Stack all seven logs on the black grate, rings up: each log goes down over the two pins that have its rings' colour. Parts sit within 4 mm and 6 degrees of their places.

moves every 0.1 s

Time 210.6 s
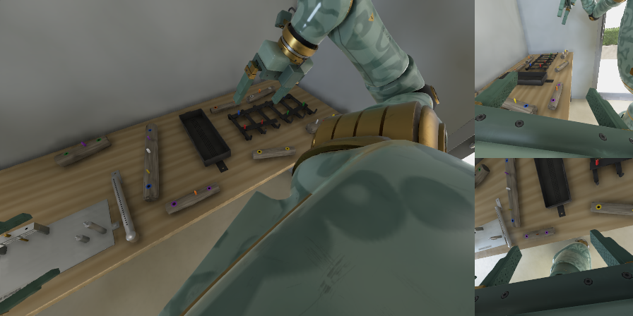C552 R511564345459590514584531545110e592557332 L409587269573507568563533429110e399581167 E447552

hold
L497502501498498501500
L491505504494494502500
L485507506490491503500
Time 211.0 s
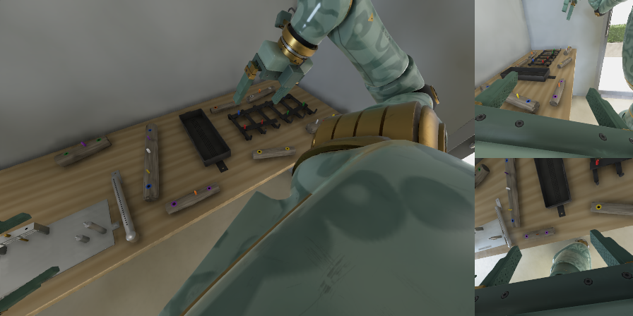C552 R511564345459590514584531545110e592557332 L407589271569512571566530431110e399580166 E447552

L481510506488488504500
L479511505487487504500
L477511503487486504500
L476510501486486503500
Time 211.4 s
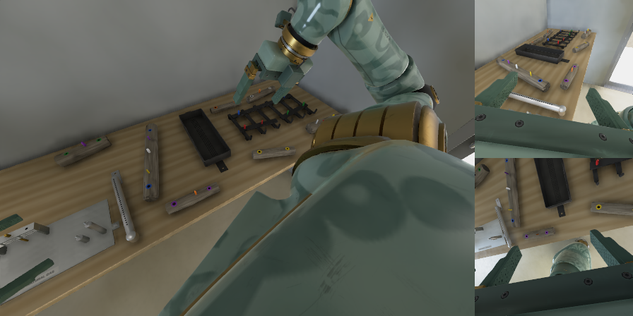C552 R511564345459590514584531545110e592557332 L398593272554530579576521439110e397576163 E447552

L476511499486486502500
L477510498487486502500
L477511495487486502500
L476510493487485501500
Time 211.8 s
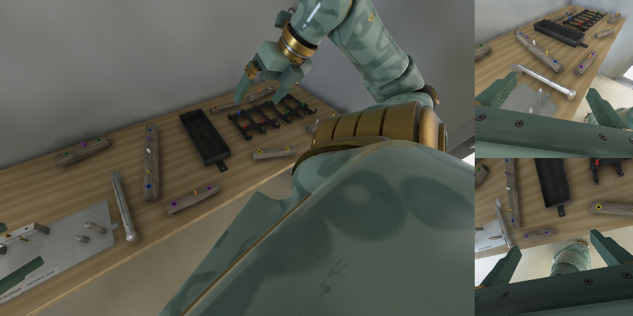C552 R511564345459590514584531545110e592557332 L388598271537546580587513452110e395571161 E447552

L476510491487485500500
L478510490487485500500
L478509488487486500500
L479509486487486499500
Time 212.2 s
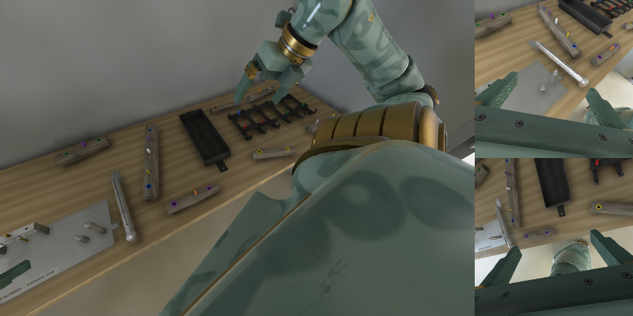C552 R511564345459590514584531545110e592557332 L379602267521561577595505470110e394566158 E447552

L480510485487485499500
L483508486489487499500
L487506488491490499500
L492504492495493499500
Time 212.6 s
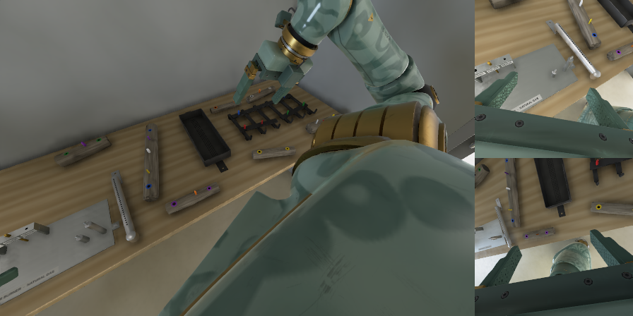C552 R511564345459590514584531545110e592557332 L372605262510571569599500486110e393562156 E447552

hold
hold
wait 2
B500499499
B500494494
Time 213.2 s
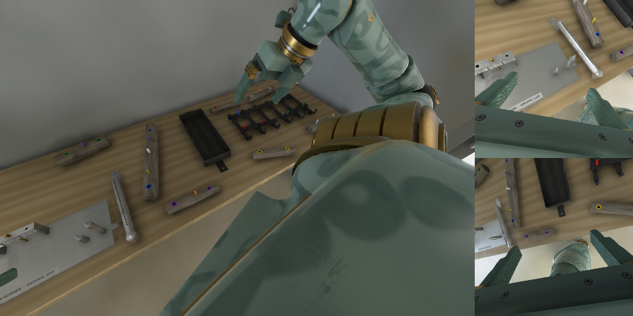C552 R511564345459590514584531545110e592557332 L372605261509572569599500488110e393561156 E447552

B500484484
R502500501 L501499501499500500500 B501473473
B501463463
B500455455
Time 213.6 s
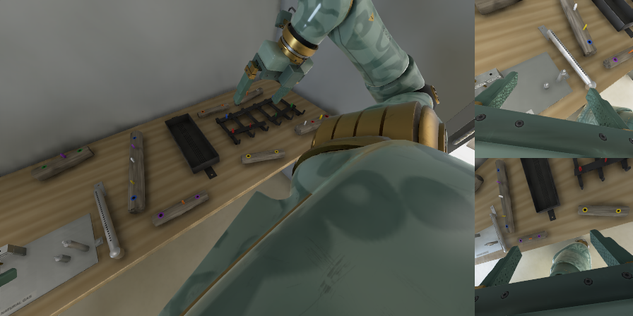C552 R511563345460590515584530545110e595557333 L372605261509572569599500487110e394561160 E447552

B499450449
B499447446
B499446446
B500448449
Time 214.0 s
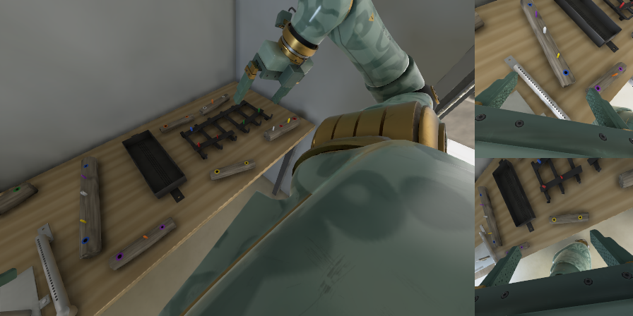C552 R511564345459590514584531545110e592557332 L372605261509572569599500487110e393561156 E447552

B500453453
B500461460
B500470469
B500480479
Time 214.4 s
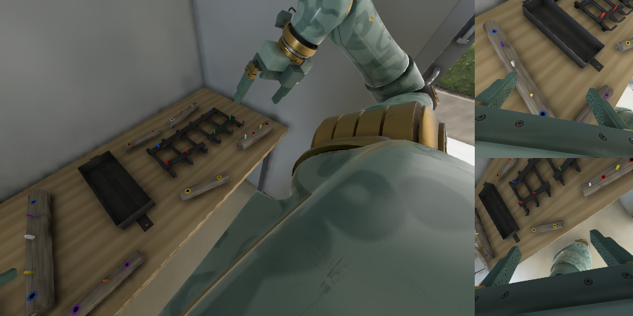C552 R511564345459590514584531545110e593557331 L372605261509572569599500488110e393561158 E447552

B500490490
hold
hold
L500500499
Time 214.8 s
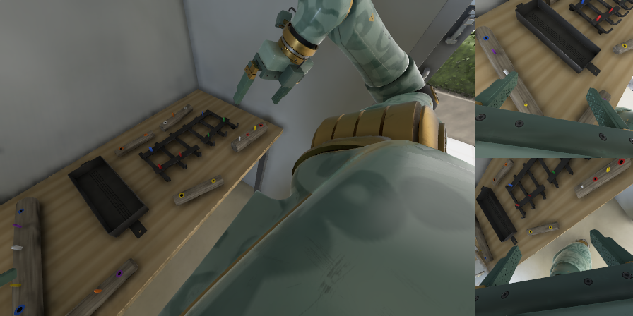C552 R511564345459590514584531545110e592557332 L372605261509572569599500488110e393561156 E447552

hold
hold
hold
hold
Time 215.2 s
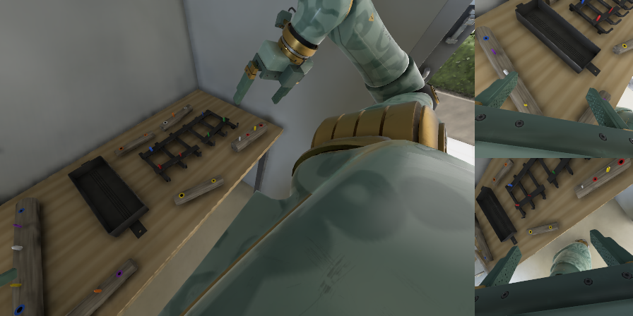C552 R511564345459590514584531545110e592557332 L372605261509572569599500488110e393561156 E447552

hold
R500500500
R499501500499501500500
R497502500498501501500
R496503501497501501500e497504502
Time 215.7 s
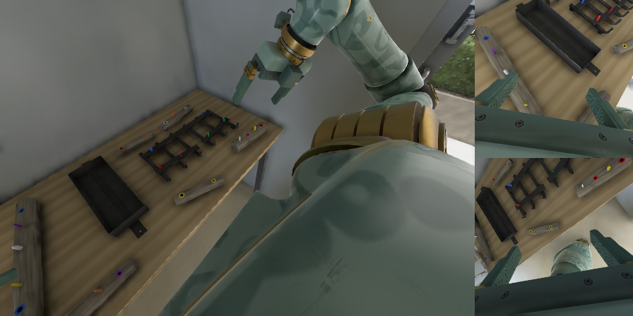C552 R510564345459590513584532544110e591557332 L372605261509572569599500488110e393561156 E447552

R495504501497502501500e493506504
R494504501496502501500e492506505
R492505501496502501500e493505505
R491506500495503501500e493505505
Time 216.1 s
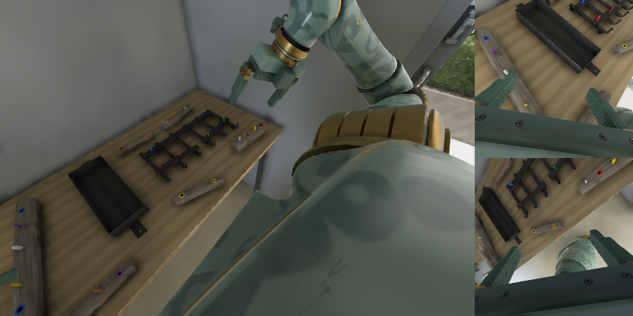C552 R508566346458590510585535540110e589559334 L372605261509572569599500488110e393561156 E447552

R489507500495503501500e491506506
R488508501494503501500e489507507
R487509501493504501500e488507507
R485509501493504500500e487506509
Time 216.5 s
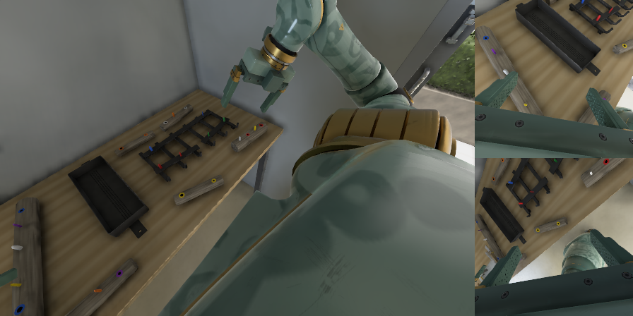C552 R503569346458591504586539532110e585562336 L372605261509572569599500488110e393561156 E447552

R484509500493504500500e485506509
R483510499494504499500e484506510
R483511499494504498500e483505510
R482511499494504498500e483503510
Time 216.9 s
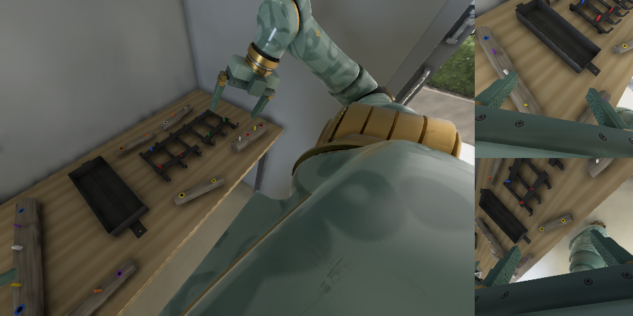C552 R496574346460592498589539524110e578563341 L372605261509572569599500488110e393561156 E447552

R481512499494505497500e481502511
R481512499494505496500e482502511
R482512499495505495500e481499511
R483513500496505495500e482498510
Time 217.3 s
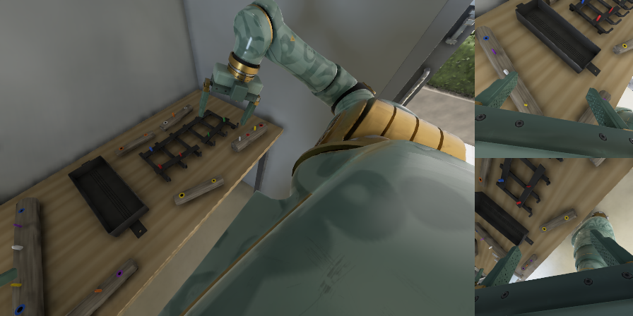C552 R488579346465594493593535514110e570564345 L372606261509572569599500488110e393561156 E447552

R484514500498505494500e482495511
R484514501499506493500e481493511
R486513502499507493500e482491510
R488513503500507492500e483490510
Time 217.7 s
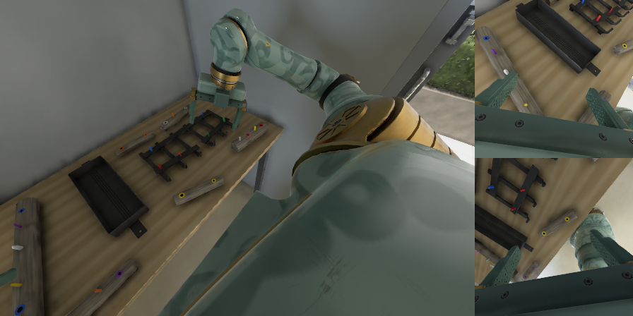C552 R482585347473596493596527506110e562561350 L372605261509572569599500488110e393561156 E447552

R491514506502508492500e484488509
R493513508503509491500e485486509
R496513510504509491500e486485508
R499512512505510491500e488484507
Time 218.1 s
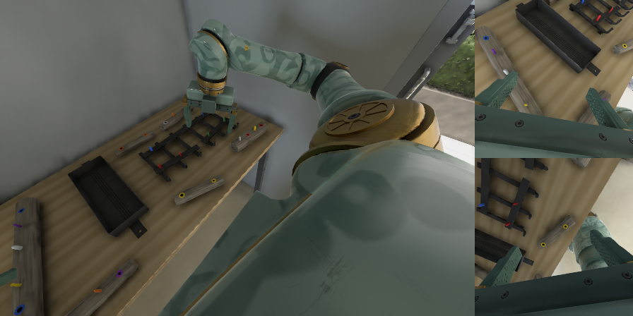C552 R479591350487599500599513493110e556555354 L372605261509572569599500488110e393561156 E447552

R501511515506510491500e490483506
R504510517507511491500e491483505
R507509520508511491500e492481505
R509507522508511492500e494481504
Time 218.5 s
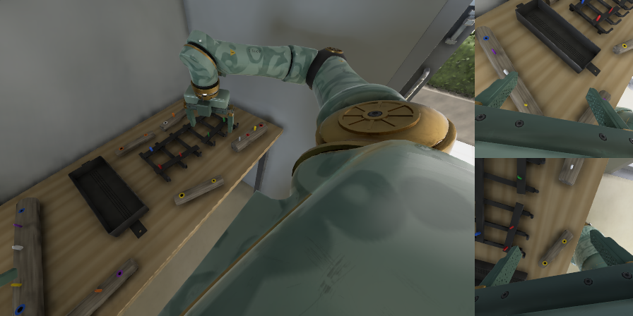C552 R480595356499600509598503480110e552548356 L372606261509572569599500488110e393561156 E447552

R512506523509512492500e496482503
R514504524510512493500e497481502
R516503524510512493500e498483501
R517501525509512494500e498484501
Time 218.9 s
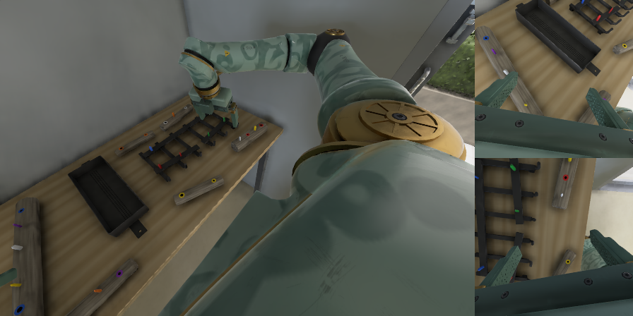C552 R486598368514597522592496461110e550541357 L372606261509572569599500488110e393561156 E447552

R518500524509511494500e501484500
R520499524509511494500e500485500
R520496523509511495500e502485499
R521497522509510495500e503488499
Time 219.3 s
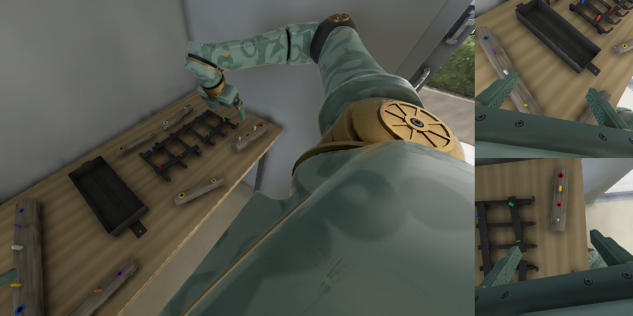C552 R494597378526592531584494446110e551535357 L372606261509572569599500487110e393561156 E447552

R519495521509509496500e503488499
R519497518508509496500e502489499 Le499502500
R517496516507508497500e503491499
R516495514506507497500e503491499 Le499499500
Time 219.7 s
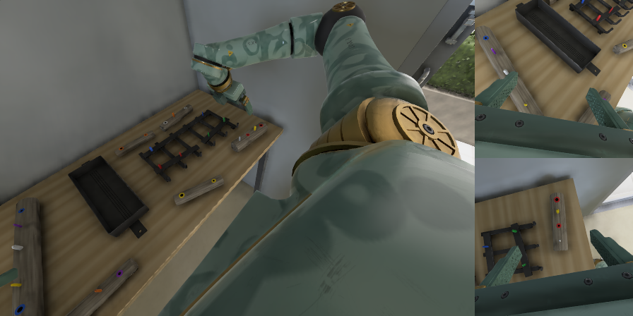C552 R501596385534587537577497437110e552530356 L372606261509572569599500488110e393561156 E447552

R515495512505506498500e502492498
R512496510504505498500e502495499
R510497508504504499500e501496499
R508498505503503499500e501496499
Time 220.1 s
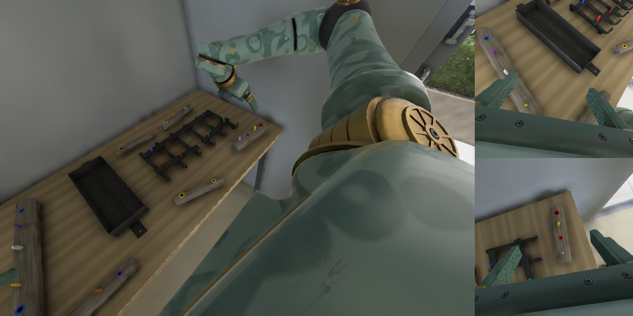C552 R507594390540583540571499430110e553528356 L372606261509572569599500488110e393561156 E447552

R505498503
hold
hold
hold
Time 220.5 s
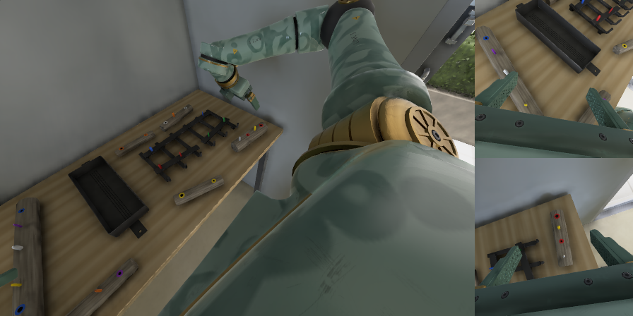C552 R508594391540582540570500429110e554527356 L372606261509572569599500488110e393561156 E447552

R500513500500501500466
R500527500
R500539500
R499544499
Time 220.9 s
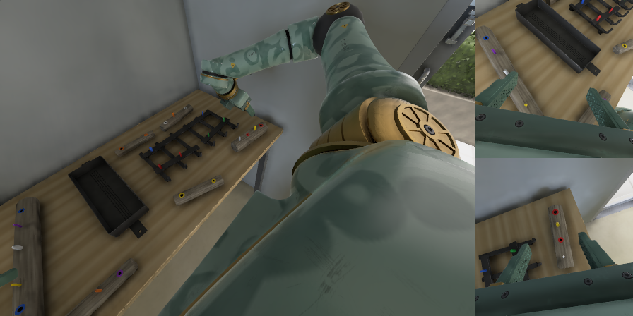C552 R508606391541582540570500428076e551531357 L372606261509572569599500488110e393561156 E447552

R500547499
R499545499
R500537499500500500500
R500527499
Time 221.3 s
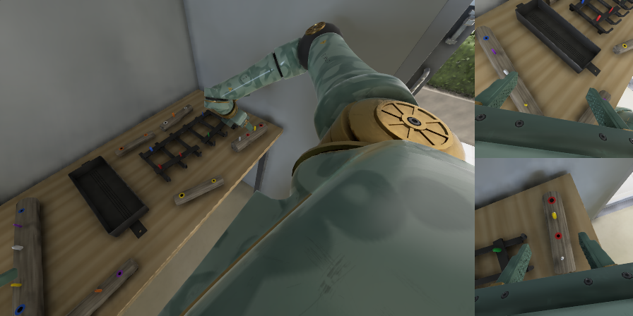C552 R508623391542582540570500428076e545538358 L372606261509572569599500488110e393561156 E447552

R500514499
R500505499
hold
hold
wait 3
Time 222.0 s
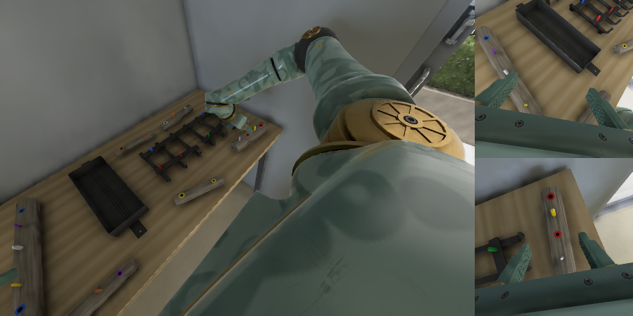C552 R508625391541582540570500428076e544540358 L372606261509572569599500488110e393561156 E447552

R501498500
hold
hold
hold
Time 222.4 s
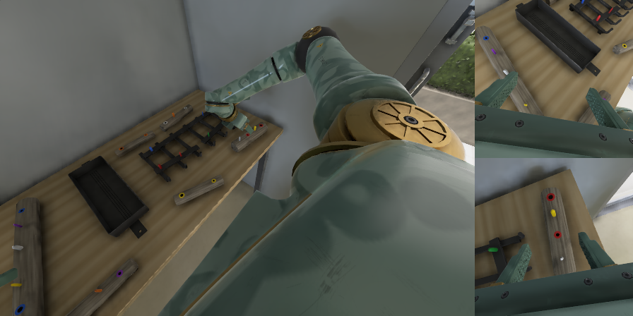C552 R508625391541582540570500428076e544540358 L372606261509572569599500488110e393561156 E447552

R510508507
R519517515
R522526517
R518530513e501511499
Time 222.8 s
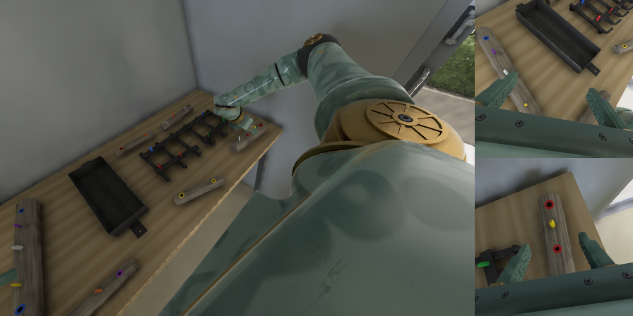C552 R515633396542582540570499428076e546543357 L372606261509572569599500488110e393561156 E447552

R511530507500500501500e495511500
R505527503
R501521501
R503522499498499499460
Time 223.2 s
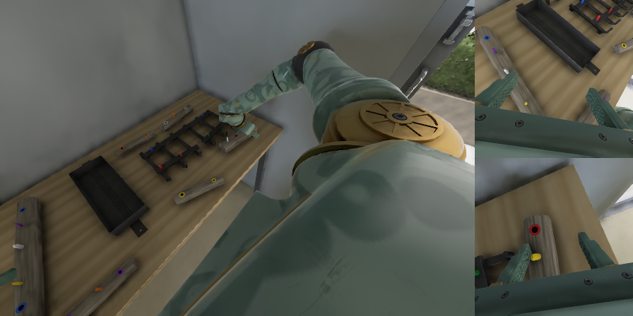C552 R516639400540581543569504428076e545547359 L372605262509572569599500488110e393561158 E447552

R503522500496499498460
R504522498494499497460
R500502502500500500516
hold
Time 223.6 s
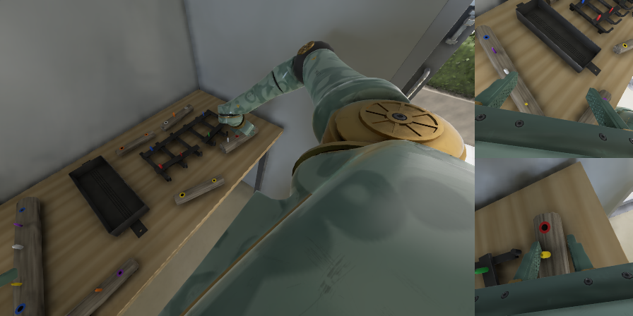C552 R515639400538580547569509429042e545547358 L372606261509572569599500488110e393561157 E447552

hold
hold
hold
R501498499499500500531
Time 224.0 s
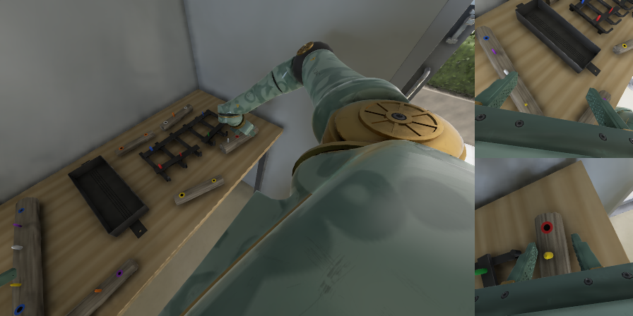C552 R515639400538580546570508429069e545547358 L372605261509572569599500488110e393561156 E447552

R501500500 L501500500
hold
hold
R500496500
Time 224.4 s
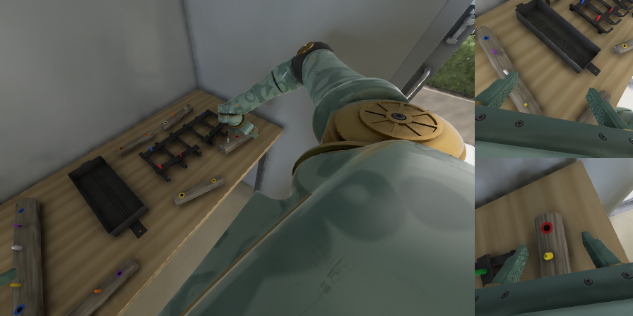C552 R515639400538581545570507429086e545547357 L372605261509572569599500488110e393561156 E447552

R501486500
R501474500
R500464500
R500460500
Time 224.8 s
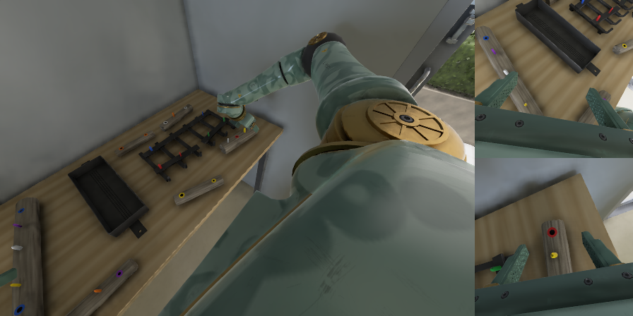C552 R515628400537581545570508429086e549542357 L372605261509572569599500488110e393561156 E447552

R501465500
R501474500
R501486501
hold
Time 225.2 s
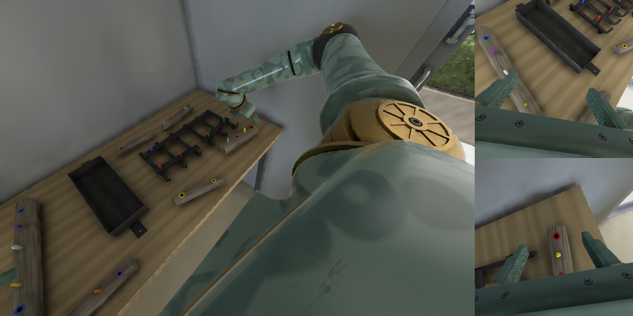C552 R515619400538581545570507429086e553538356 L372605261509572569599500488110e393561156 E447552

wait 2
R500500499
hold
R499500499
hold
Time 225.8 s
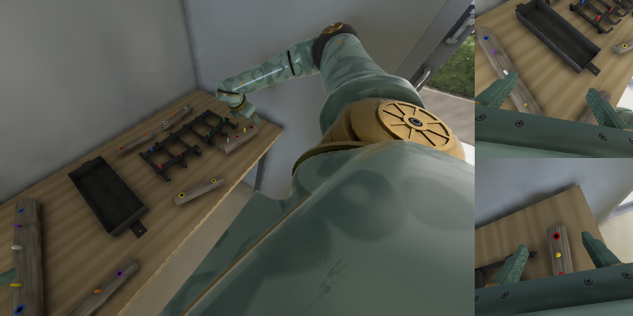C552 R515619400538581545570507429086e553538356 L372605261509572569599500488110e393561156 E447552

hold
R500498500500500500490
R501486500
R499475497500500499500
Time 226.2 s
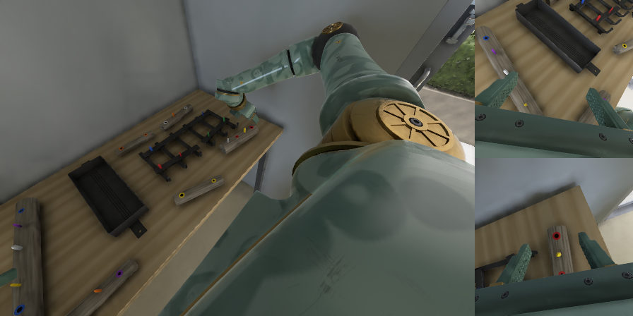C552 R515617400538581545570507429076e554538356 L372605261509572569599500488110e393561156 E447552

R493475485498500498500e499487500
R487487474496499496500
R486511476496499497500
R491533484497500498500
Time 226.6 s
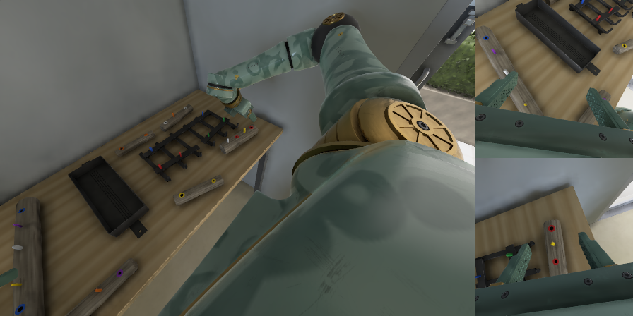C552 R510613393540581542570502429076e551535357 L372606261509572569599500488110e393561156 E447552

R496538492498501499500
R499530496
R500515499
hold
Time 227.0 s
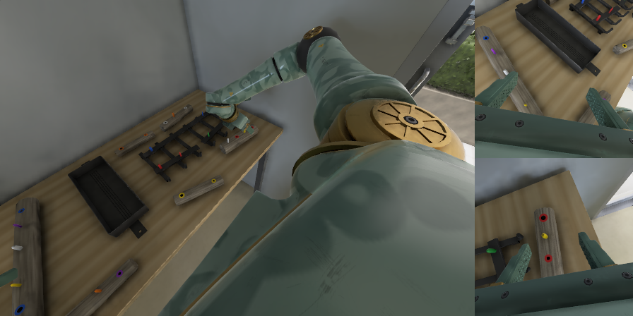C552 R509625391542581541570500428076e545540358 L372606261509572569599500488110e393561156 E447552

R500500500
hold
R499501501
R494508506499502500500
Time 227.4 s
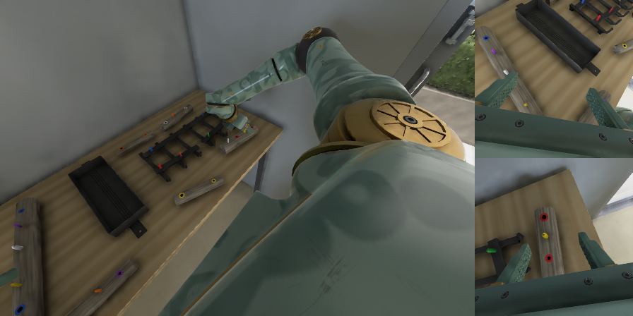C552 R509626391542582540570500428076e545540358 L372606261509572569599500488110e393561156 E447552

R488517510499503501500
R489526509499503501500
R494531504
R499530501
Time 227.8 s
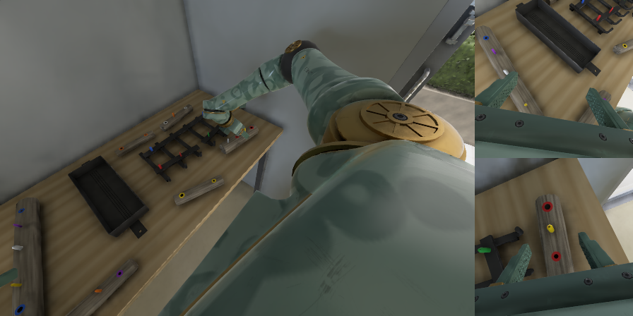C552 R505637394543582538567499426076e537546358 L372606261509572569599500488110e393561156 E447552

R500525499
R500519499
R500514499
R500507500
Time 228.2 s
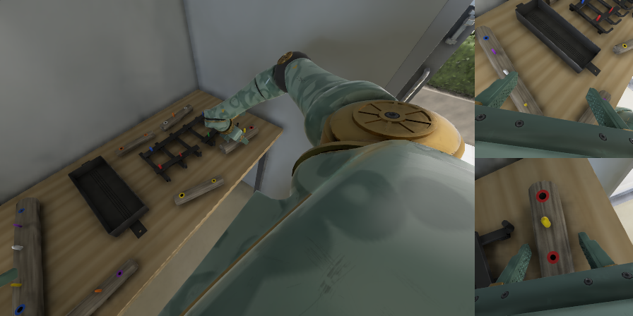C552 R505644394542582538567500426076e534552357 L372606261509572569599500488110e393561156 E447552

hold
hold
R501500500500500500460
R501500500500500500460
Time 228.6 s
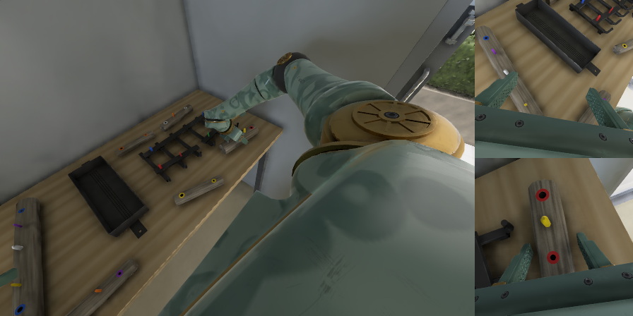C552 R505645395542582538567500426056e534552357 L372606261509572569599500488110e393561156 E447552

R500500500500500500460
R501499499500500500490
R501499499500500500490
R501499499500500500490
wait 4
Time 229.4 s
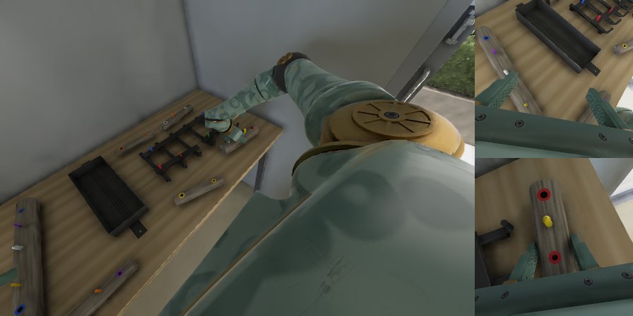C552 R505645394542582538567500426051e534552357 L372606261509572569599500488110e393561156 E447552

R500483500e503488502
R500466500e508478504
R499449501501500500500
R499442500501499500500
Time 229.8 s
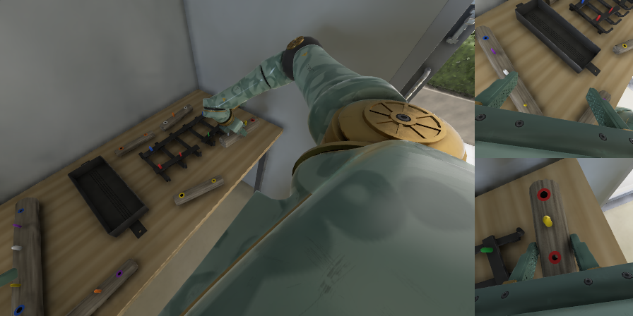C552 R505633394542582538568500426051e538545358 L372606261509572569599500488110e393561156 E447552

R496438503501496500500 L500499499
R494442506501492500500
R490455510501487500500
R486470511500483500500
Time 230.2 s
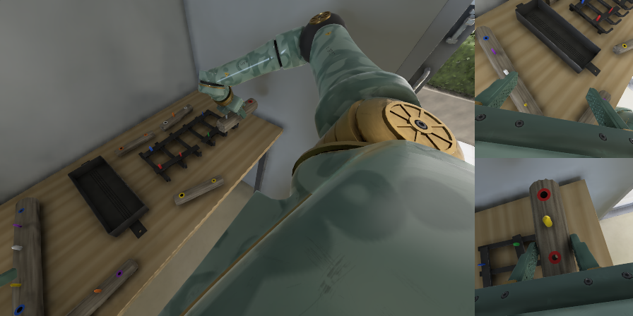C552 R502611397536582544577500437051e545534358 L372605261509572569599500488110e393561156 E447552

R483484512501481499500
R482493510501480500500
R481497508501480500500
R481497507500481500500
